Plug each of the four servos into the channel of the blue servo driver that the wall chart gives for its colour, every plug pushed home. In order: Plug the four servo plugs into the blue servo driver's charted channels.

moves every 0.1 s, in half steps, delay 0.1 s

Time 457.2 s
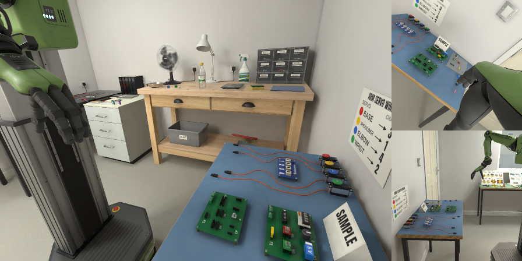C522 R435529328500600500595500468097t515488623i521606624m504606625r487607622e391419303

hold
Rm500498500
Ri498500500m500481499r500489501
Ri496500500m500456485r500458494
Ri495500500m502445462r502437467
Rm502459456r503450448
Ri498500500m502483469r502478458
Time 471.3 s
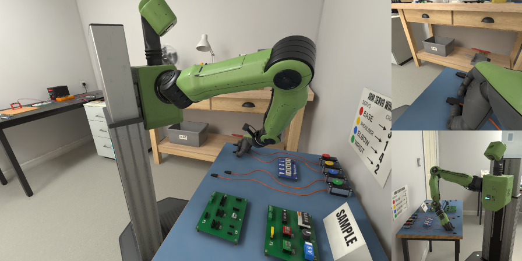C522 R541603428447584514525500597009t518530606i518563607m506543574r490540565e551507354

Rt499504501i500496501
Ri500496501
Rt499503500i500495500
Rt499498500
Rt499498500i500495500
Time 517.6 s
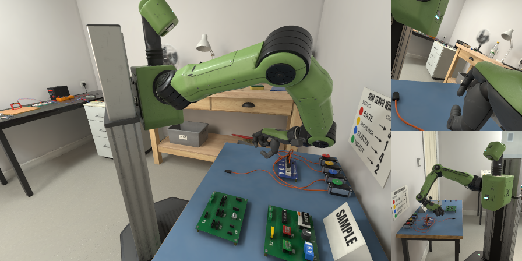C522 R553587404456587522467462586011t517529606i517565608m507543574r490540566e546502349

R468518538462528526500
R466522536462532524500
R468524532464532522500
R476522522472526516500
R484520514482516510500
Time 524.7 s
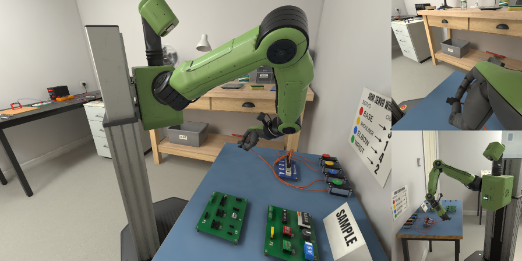C522 R543589415443582504507499600002t517534606i519557608m507545562r490543556e545494353

R500498500502498500500
R502492498508492496500
R506488494516482489500
R513484483527472483500
R521482473535466478500
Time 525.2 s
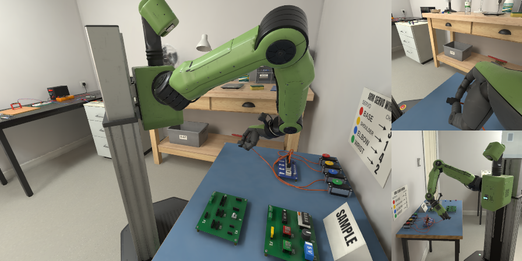C522 R544587414447585506498491600002t517534606i519557608m507545562r490543556e543495351

R525484467539466476500
R526488463541468476500t502505498i501494497
R528492461541472474500t502506497i501493496
R530494459541474470500t501508497i501492496
R532496459539476468500t500509496i501491495
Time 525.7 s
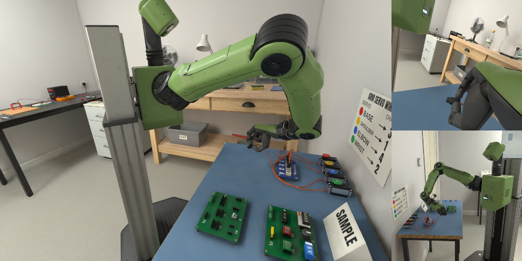C522 R552584405464589526465461585002t519534606i519557608m507545562r490543556e540501344

R532498459539480466500t501510495
R532500461538482462500t501511494i502489493
R532500461536482460500
R534502460534484458500
R534506460532486457500t501510495i502490494
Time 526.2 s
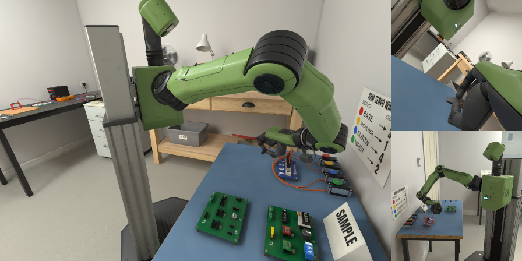C522 R561583395487584553436452560002t518534606i518557608m507545562r490543556e536507338

R536508462530488453500t501509496i502491495m500501500
R537510464526490451500t501508496i502492495
R539514468522492447500t500505498i501495497
R539518472518492447500
R531516481512496457500
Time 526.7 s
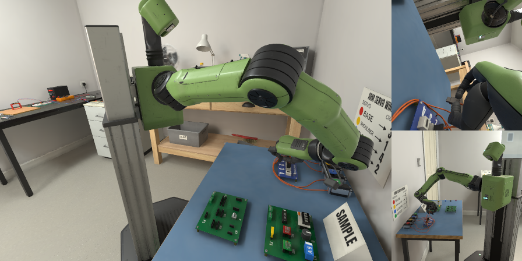C522 R572586386516567573413475542002t518534606i519557608m507545562r490543556e534512335

R522512491507498472500
R512506497501500484500
hold
hold
hold
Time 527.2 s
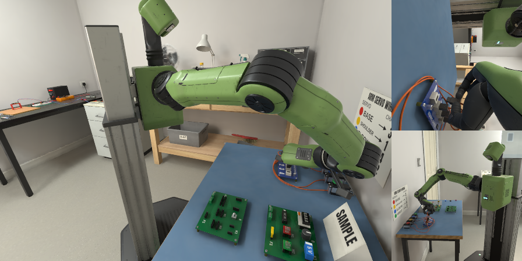C522 R577587384527560576409489540003t518534606i518557608m507545562r490543556e534513334

R498508500498502500500
R498518500498504498500
R498520500498504498500
R498516500498502498500
R500510502498500498500
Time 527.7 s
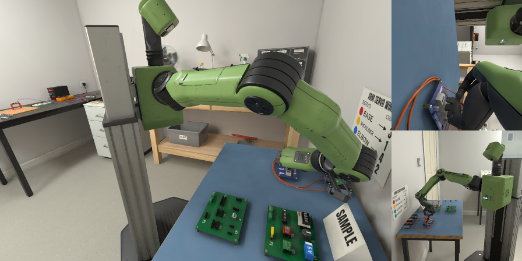C522 R576591384529561574410491542003t518534606i518557608m507545562r490543556e533514334

R500508502498500498500
R500504502
R500502502
R500502500
R500502496
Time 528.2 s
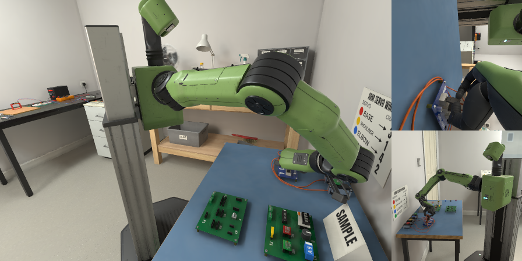C522 R576592384529561574410492542003t518534606i518557608m507545562r490543556e534514334

R500502498500500500500
hold
Rt500505497i501494497
R500500502t500507496i501493496
Rt501508496i502492496
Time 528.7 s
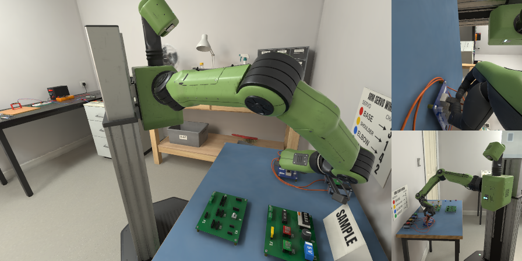C522 R576592384530561573410492543003t518534606i518557608m507545562r490543556e534514334

Rt500505498i501495497
hold
hold
R502498500
hold
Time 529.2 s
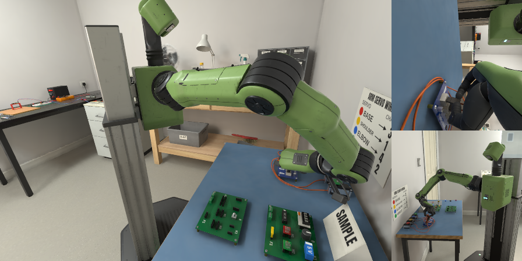C522 R577592384530561573410492543003t517534606i518557608m507545562r490543556e534514334

R502498502
R500500502
R500502500
R500502498500500500500
hold
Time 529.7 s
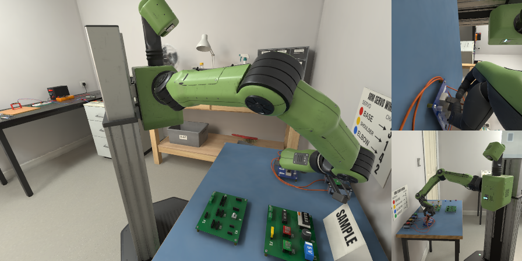C522 R577592384530561573410493543003t517534606i518557608m507545562r490543556e534514334

R500502500
R500502502
hold
R500500500500500500500
hold
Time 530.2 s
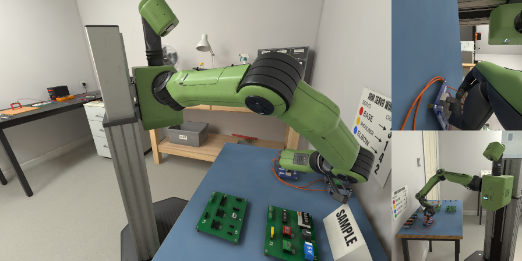C522 R577592384530561573410493543002t517534606i518557608m507545562r490543556e534514334

hold
R500502500t501506497i501494497
Rt502509495i502491495m500499501
Rt502511494i502489494
R498504498t503513493i503487492
